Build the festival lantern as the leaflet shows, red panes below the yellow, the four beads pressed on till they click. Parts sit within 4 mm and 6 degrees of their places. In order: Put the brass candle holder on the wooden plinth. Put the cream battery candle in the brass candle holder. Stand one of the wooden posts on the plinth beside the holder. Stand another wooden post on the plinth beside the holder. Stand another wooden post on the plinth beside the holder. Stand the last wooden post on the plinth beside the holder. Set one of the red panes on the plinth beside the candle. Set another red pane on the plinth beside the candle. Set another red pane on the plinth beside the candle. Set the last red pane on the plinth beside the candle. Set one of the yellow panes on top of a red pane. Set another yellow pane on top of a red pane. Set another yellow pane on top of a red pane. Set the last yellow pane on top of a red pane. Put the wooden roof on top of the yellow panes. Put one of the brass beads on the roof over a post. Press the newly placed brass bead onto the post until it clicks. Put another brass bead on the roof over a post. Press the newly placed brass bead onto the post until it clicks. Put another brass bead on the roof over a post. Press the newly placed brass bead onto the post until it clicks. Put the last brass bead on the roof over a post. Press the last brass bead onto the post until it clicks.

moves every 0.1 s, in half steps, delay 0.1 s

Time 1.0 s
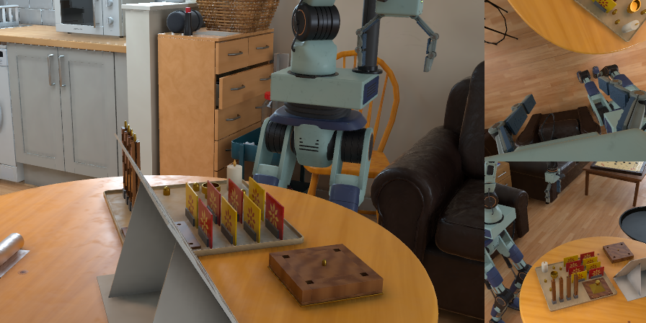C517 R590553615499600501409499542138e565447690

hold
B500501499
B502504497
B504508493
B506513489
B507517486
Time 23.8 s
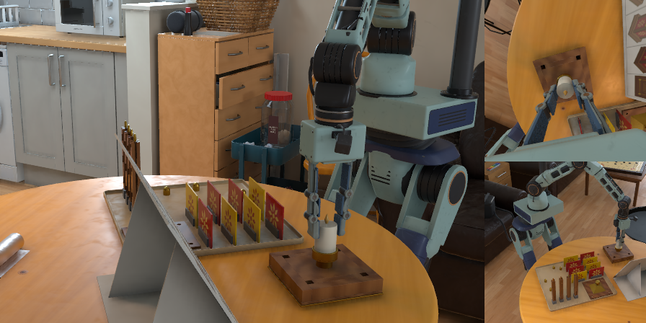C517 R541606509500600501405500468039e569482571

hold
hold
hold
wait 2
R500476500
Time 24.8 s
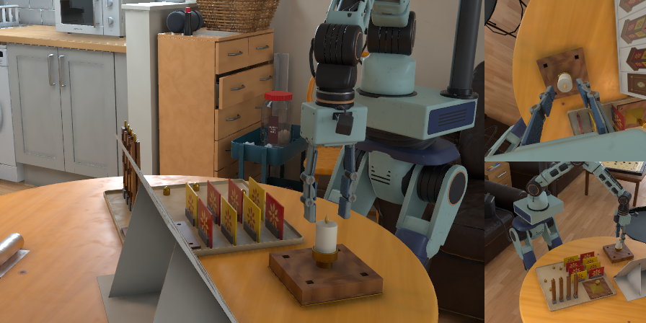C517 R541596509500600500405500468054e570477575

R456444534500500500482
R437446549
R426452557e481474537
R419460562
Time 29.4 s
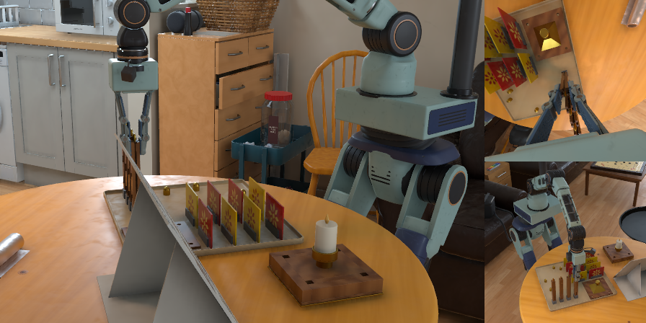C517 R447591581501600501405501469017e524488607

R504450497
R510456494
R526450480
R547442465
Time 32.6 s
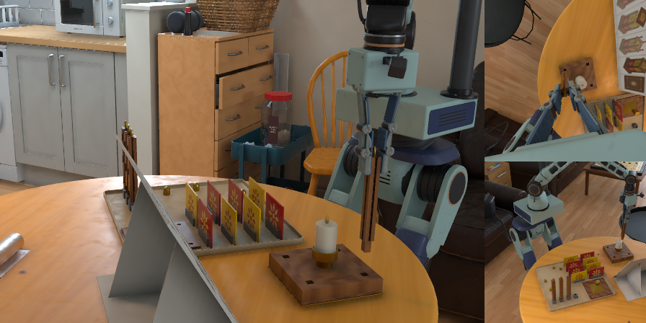C517 R557577501500600501405500469017e578472577

R499528502
R499508502
hold
hold
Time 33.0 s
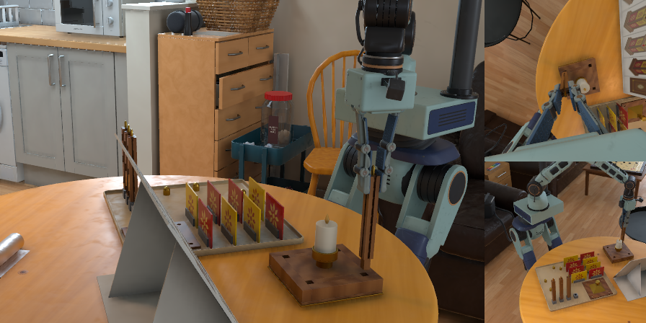C517 R557582501500600501405500469017e578473576

hold
R500500500
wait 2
R501508498
R501516498
R501518498
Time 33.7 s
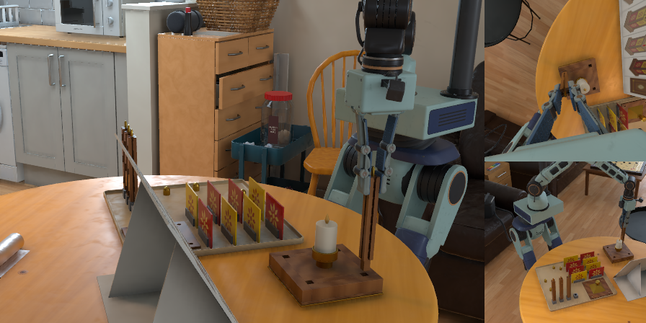C517 R557584500500600501405500469017e578474575

R500516500
R499510502
hold
hold
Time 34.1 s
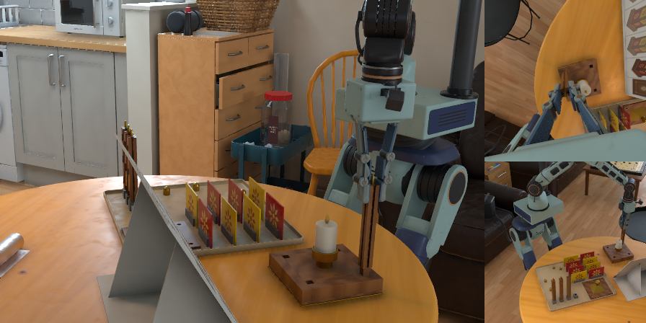C517 R557587501500600501405500469017e578475575

R500508500
R500516500
R500520500
R500518500500500500515
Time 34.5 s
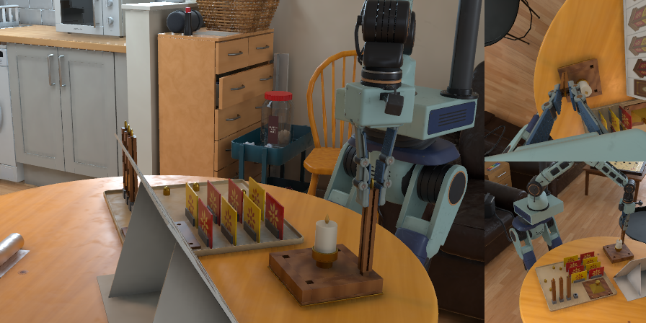C517 R557589501500600501405500469017e577476574

R500512500
hold
hold
hold
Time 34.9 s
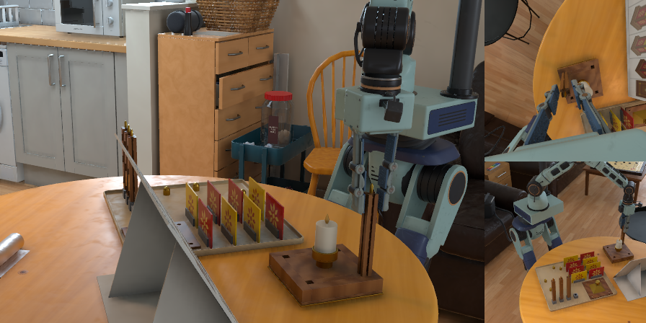C517 R557591501500600501405500469032e577477573

hold
R500476500
R500454500
R500440500
R499440502
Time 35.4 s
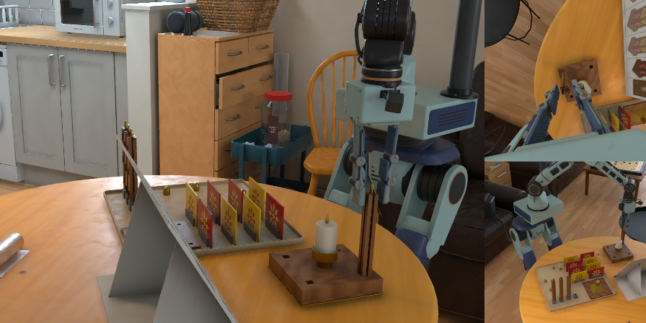C517 R557584501500600501405500469032e578473576

R492448507
R477456518
R455462535
R435464552501500498504
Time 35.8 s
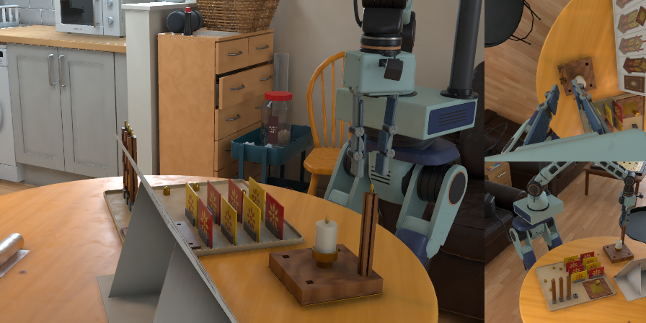C517 R554573503500600501405500469032e576468581

R424470560e481474537
R421476563
R418480564
R418484564
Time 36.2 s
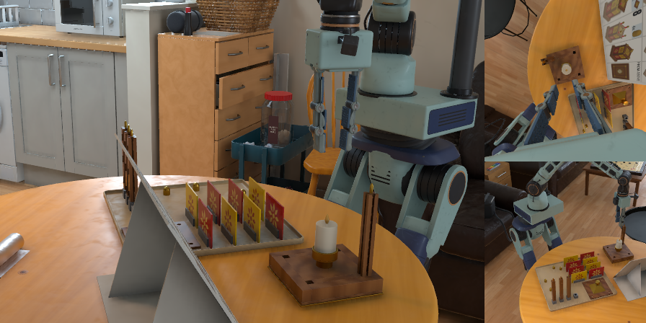C517 R538567516501600500405501469036e572463590

R417488566
R420490565
R420490565
R417492566
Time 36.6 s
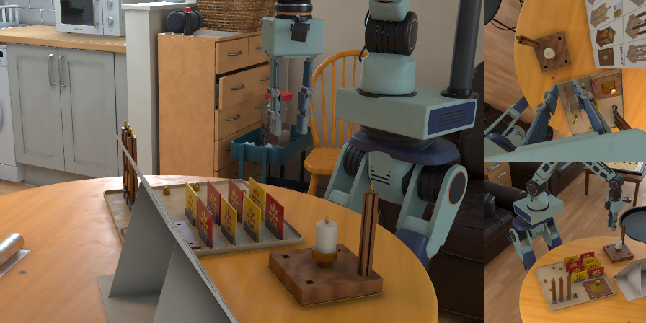C517 R520564530501600500405501469036e566461597

R417496566
R417496566
R417498566
R417498566
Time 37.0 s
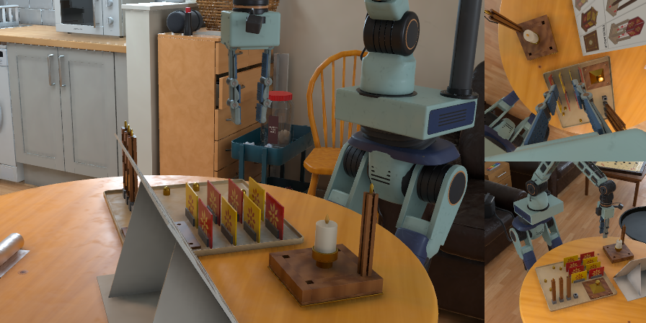C517 R502563545501600501405501469036e559461602

R417500566
R418500564
R418502564
R420504565
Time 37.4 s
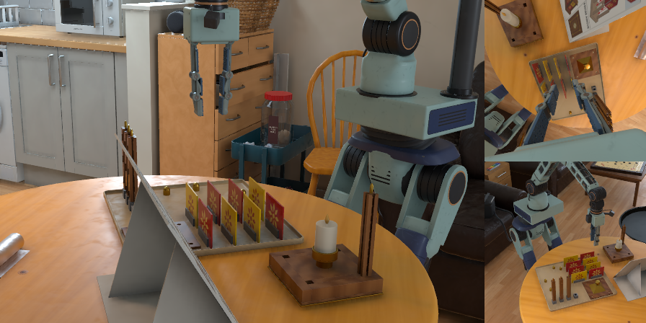C517 R484563559501600501405501469036e550464605

R417506566e461522510
R417508566
R418512564
R417514566
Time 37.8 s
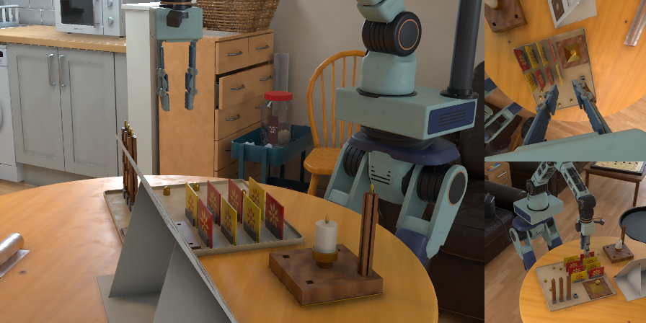C517 R466565573501600501405502469036e540470608

R420520565
R422524561
R432534553
R448540541
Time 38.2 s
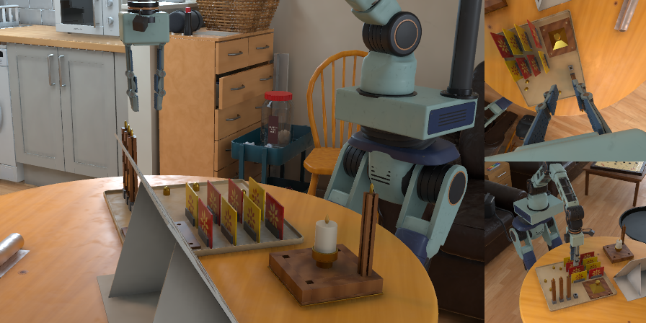C517 R449569586502600500405502469036e528479612

R472538524
R489528508
R499516502
hold
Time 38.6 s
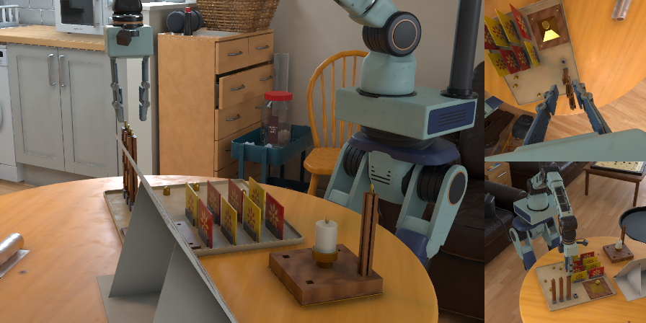C517 R444576591502600500405502469036e524484613

hold
hold
R498518499
R498536499
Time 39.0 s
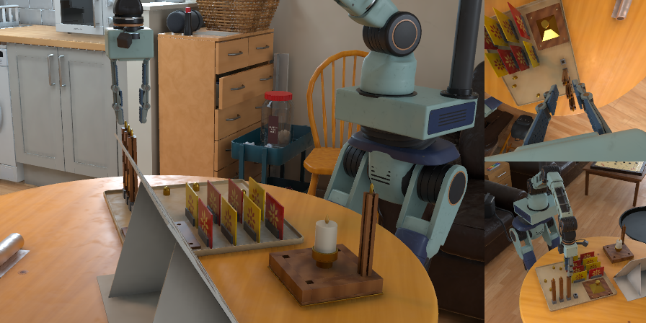C517 R444577591501600500405501469036e524484613

R500550500
R500552500
R500550500
R500540500
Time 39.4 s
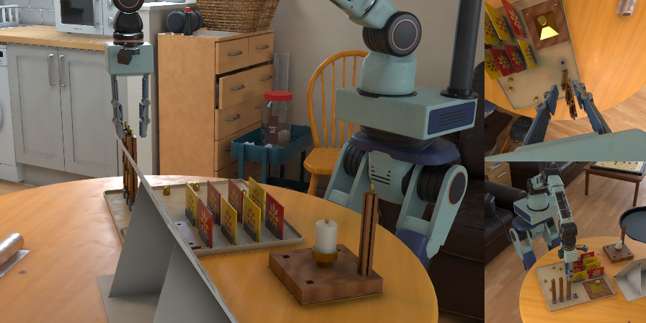C517 R444587591501600501405501469036e522488612

R500522500
R500506500
hold
R500500500500500500464
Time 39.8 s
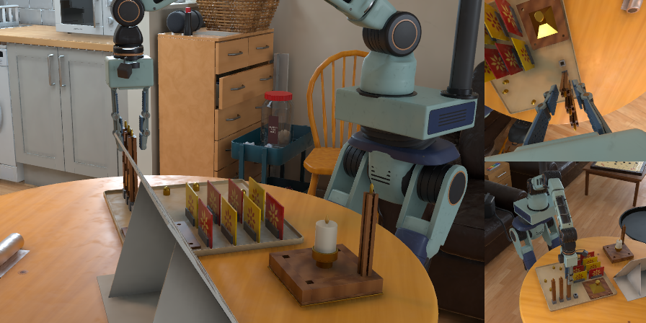C517 R444592591501600500405501469036e521489612

hold
R500500500
hold
hold
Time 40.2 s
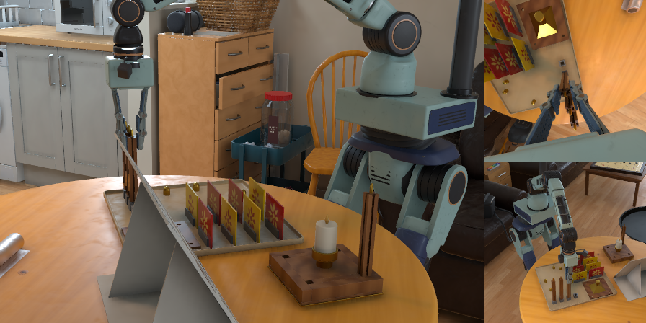C517 R444592591501600500405501469018e521489612

hold
hold
hold
R500476500
R501454498
